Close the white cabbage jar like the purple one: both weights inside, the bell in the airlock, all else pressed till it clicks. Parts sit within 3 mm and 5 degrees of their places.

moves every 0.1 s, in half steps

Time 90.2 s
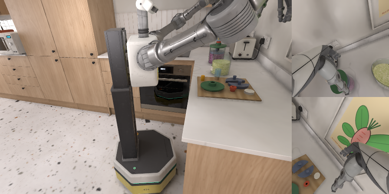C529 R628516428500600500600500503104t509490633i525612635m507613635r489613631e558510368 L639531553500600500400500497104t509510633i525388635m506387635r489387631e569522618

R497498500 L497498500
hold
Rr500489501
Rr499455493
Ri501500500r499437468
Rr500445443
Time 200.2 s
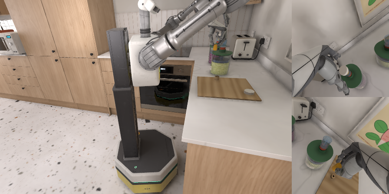C529 R610549502499600500597501477015t516533634i526565635m507565635r489546560e582491421 L640531579500600500406500533104t509510633i525388635m506387635r489387631e557527634

R557428551501498499500t500511497
R557438551501498499500t500511497
R553452549500496497500t500511497
R547468543t500511497
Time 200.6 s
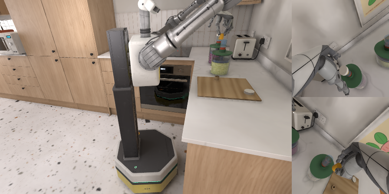C529 R622536513499600500598501479015t516533634i526565635m507565635r488546560e583489432 L640531579500600500406500533104t509510633i525388635m506387635r489387631e557527634

R539488535t500511497
R531502526t500511497
R518510513501498499500t500511497
R507512504t500511497
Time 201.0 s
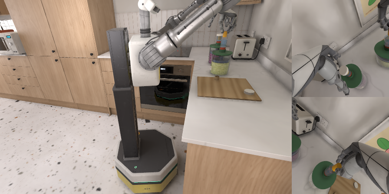C529 R629535519499600499598501480015t516533634i526565635m507565635r488546560e584491439 L640531579500600500406500533104t509510633i525388635m506387635r489387631e557527634

Rt500511497
R496502499501500499500t500511497
Rt500511497
Rt500511497
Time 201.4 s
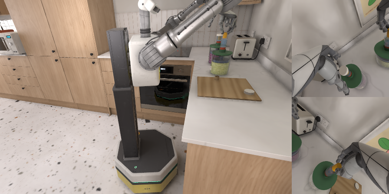C529 R629536519500600500598500480015t516533634i526565635m507565635r488546560e585491439 L639531579500600500406500533104t509510633i525388635m506387635r489387631e557527634

Rt500511497
Rt500511497
Rt500511497
Rt500511497m500494497
Rt500511497
Rt500511497
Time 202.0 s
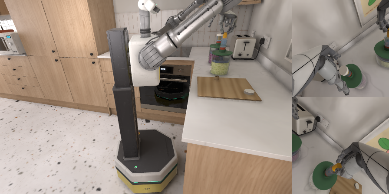C529 R629536519500600500598500480015t516533634i526565635m507565635r488546560e585491439 L639531579500600500406500533104t509510633i525388635m506387635r489387631e557527634

Rt500509498m500495498
R499498499499500499500t500507498i498496499m500496498
R499500499497500500500t499506499m500497499r500500501
R497500500494500500500t499505499i499497500m500498499r501500502
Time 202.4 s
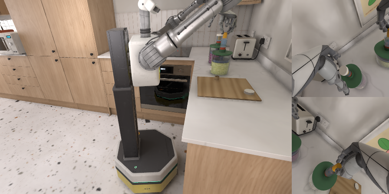C529 R629536519500600499598500480016t516533634i525565635m507565635r488546560e585491439 L639531579500600500406500533104t509510633i525388635m506387635r489387631e557527634

R496502499494500500500t499505499r501499503
R496506499496500499500t499504499i500498500
R497508497496500499500t499504499m500499500r500499503
R497512497t499504499
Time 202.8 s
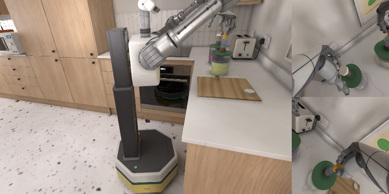C529 R629538519501600495598499480016t516532634i526565636m507565635r489545563e585491441 L639531579500600500406500533104t509510633i525388635m506387635r489387631e557527634

R497514497t499504499r500499502
R497518497t499503499r500499502
R499518499t499503499
R499518499t499504499
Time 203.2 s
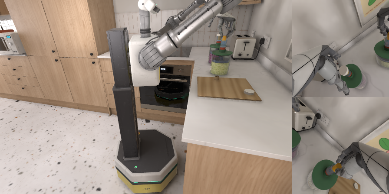C529 R629541519501600495598498480017t515532634i526565636m507565636r489544566e586492441 L640531579500600500406500533104t509510633i525388635m506387635r489387631e557527634

R497514497t499504499
Rt499504499r500500501
R497500497t499504499
Rt499504499
Rt499504499
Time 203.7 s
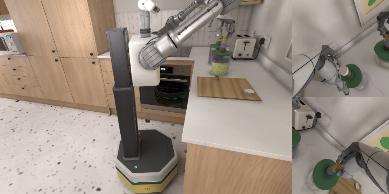C529 R629544519501600495598498480017t515532634i526565636m507565636r489544567e586493441 L639531579500600500406500533104t509510633i525388635m506387635r489387631e557527634

Rt500503499i500499499
Rt500501500i500499500m500499500
R497496497t500499500i500501500m500501500
hold
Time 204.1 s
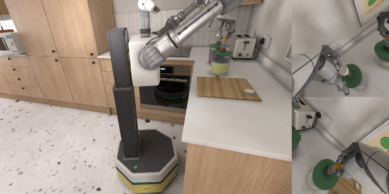C529 R629543519501600495598498480018t515531634i526565636m507566636r489544567e586493441 L640531579500600500406500533104t509510633i525388635m506387635r489387631e557527634

Rt500499500i500501500m500501500
R497494497t500499500i500502500m500502500
R499490499t500497500i500503500m500503500
R499490499t499494500i500508500m500508500r500500501
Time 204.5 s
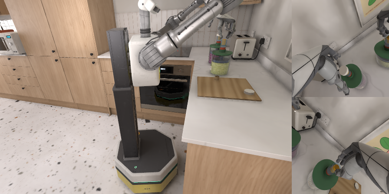C529 R629542519501600495598498480022t515530634i526567636m507568636r489544567e586493441 L640531579500600500406500533104t509510633i525388635m506387635r489387631e557527634

Rt499491500i500511500m500510500r500500503
Rt499492500i500511500m500510500
Rr500499503
Rt500499500
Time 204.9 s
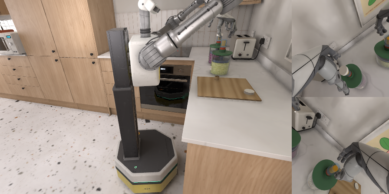C529 R629542519501600495598498480043t514521634i526579636m507579636r489544570e586493441 L639531579500600500406500533104t509510633i525388635m506387635r489387631e557527634

Rt500501500
hold
hold
hold
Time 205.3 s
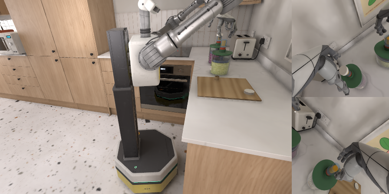C529 R629542519501600495598498480043t514521634i526580636m507580636r489543571e586493441 L639531579500600500406500533104t509510633i525388635m506387635r489387631e557527634

hold
R497492491t500499500i500501500m500502500
R497488483t499495500i500504500m500505500
R499490462501502501500t499492500i500508500m500508500
R500496442t498490500i500510500m500510500
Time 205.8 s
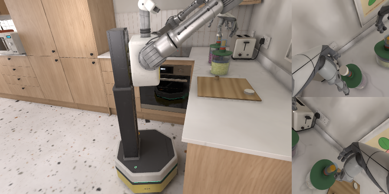C529 R629541516500600495598499480051t513517634i526584636m507584636r489543571e585492438 L639531579500600500406500533104t509510633i525388635m506387635r489387631e557527634

R503508419503504500500t498489499i500511499m500511499e496502429
R502520404t498489499i500511499m500511499
R502530395500504500500t498490500i500510500m500510500
R503538391500504500500t499493500i500507500
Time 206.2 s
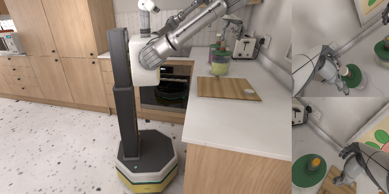C529 R630544497501600497597499477078t511504634i526598635m507598635r489543571e584493420 L639531578500600500406500533104t509510633i525388635m506387635r489387631e557527634

R503544394501504501500
R503548394501504501500
R503550397501504501500
R502554398501504501500
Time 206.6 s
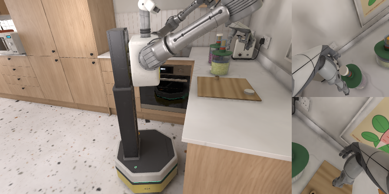C529 R631555476500600498597499475084t510501634i526601635m507601636r489543571e580500399 L640531579500600500406500533104t509510633i525388635m506387635r489387631e557527634

R503558400500504500500
R503560400500504500500
R503562402500504500500e466534427
R503564405501504501500e463532433
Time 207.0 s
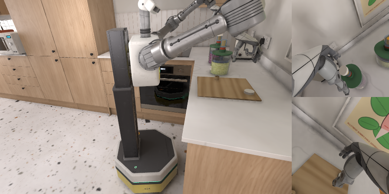C529 R632568455500600499596499472084t510501634i526601635m507601636r489543571e573507382 L640531578500600500406500533104t509510633i525388635m506387635r489387631e557527634

R502566410501504501500
R501568415501504499500
R501566429501504499500
R501562443
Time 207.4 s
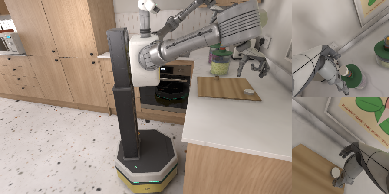C529 R633582438500600500595500470084t510501634i526601635m507601636r489543571e566515370 L639530578500600500406500533104t509510633i525388635m506387635r489387631e557527634

R501554460500502500500
R499544476500502500500
R497530489
R497520494500502500500
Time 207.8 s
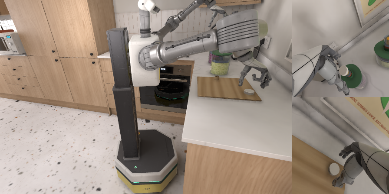C529 R633592432500600500595500469084t510501634i526601635m507601636r489543571e564520367 L640531578500600500406500533104t509510633i525388635m506387635r489387631e557527634

R499508499
hold
hold
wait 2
R499504501t501504500i500497500m500497500
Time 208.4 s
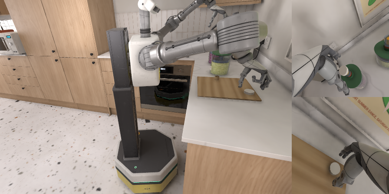C529 R633593432500600500595500468084t510501634i526601635m507601636r489543571e564520367 L639530578500600500406500533104t509510633i525388635m506387635r489387631e557527634

R499512501t501507500i500493500m500493500
R499524501t502510500i500490500m500490500
R499530501t502511500i500489500m500489500
R497524500t502511500i500489500m500489500
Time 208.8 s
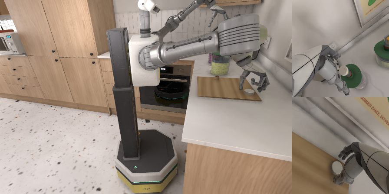C529 R633598432500600500595500468065t512511634i526591635m507591636r489543571e566522368 L639531578500600500406500533104t509510633i525388635m506387635r489387631e557527634

R497516500t502511501i500489500m500489500
Rt502510501i500489500m500489500
Rt501509500i500489500m500489500
Rt502509500i500489500m500494500
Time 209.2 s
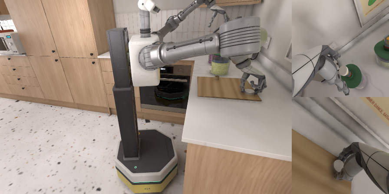C529 R633600432500600500595500468041t514521635i526578636m507579636r489543571e567523368 L639530578500600500406500533104t509510633i525388635m506387635r489387631e557527634

Rt500505499i499498500m500497499
Rt501517496i499495498m499493497r500501498
Rt503527492i498490497m499488495r500500497
R497492500t503529491i498487496m499486495r500500497
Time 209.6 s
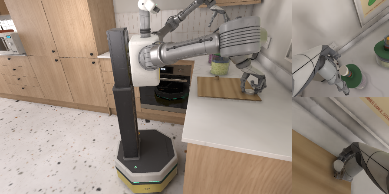C529 R633600432500600500595500468039t514523634i526578635m507578636r489544569e567523368 L639531578500600500406500533104t509510633i525388635m506387635r489387631e557527634

R497480500t503529491i498484496m500484494r500500497
R498464507t502529492m500484495r500500497
R497450517500498500500t502529492r500500497e501476510
R497436534t502529492r500500497e508468520
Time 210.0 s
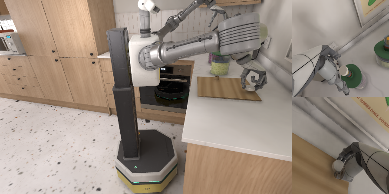C529 R633594434500600500595500469038t514523634i526577635m507577635r489543566e566520368 L639530578500600500406500533104t509510633i525388635m506387635r489387631e557527634

R496426551500496500500t502530492r500501497
R495422566t502530492r500501497
R494422575500496500500t502530492
R494426581t502530492r500501498
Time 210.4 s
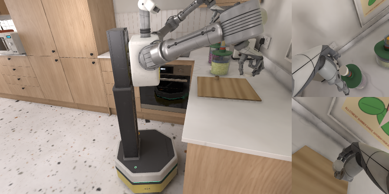C529 R632578446500600500596500471038t514523634i526577635m507577636r489544562e570513376 L640531578500600500406500533104t509510633i525388635m506387635r489387631e557527634

R494426583500496500500t502530492
R493430585500496500500t502530492r500501499
R491432586500496500500t502530492r500502499e531462570
R493434588t502530492e528462575
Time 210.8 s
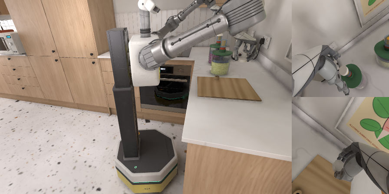C529 R632564464500600500596500473038t514523634i526577635m507577636r489546561e577505389 L640531578500600500406500533104t509510633i525388635m506387635r489387631e557527634

R493436590501496499500t502530491e527466577
R493438590t502530491e524470580
R494442592500496500500t502530491e521470582
R493444593500496500500t502530492
